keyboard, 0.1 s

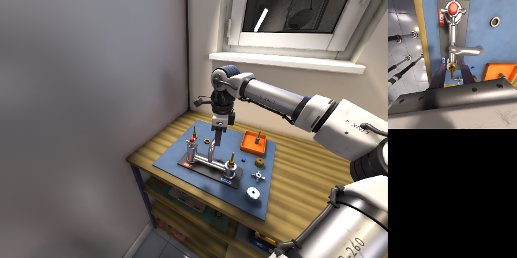R 90 345 422, 0 100 0, 23 0 97, 34. Base. Camera 526, 0 58 82, 100 0 0

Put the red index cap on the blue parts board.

> a19 f1 w10 q1
